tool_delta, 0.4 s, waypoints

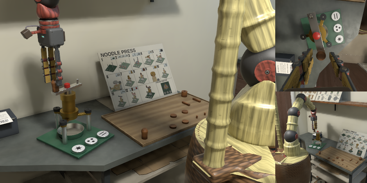R -291 309 940, 0 100 1, 71 1 -71, 46. Base. Camera 1372, 0 35 94, 100 -1 0

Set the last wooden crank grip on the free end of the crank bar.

R523518458500500500500 B500500500
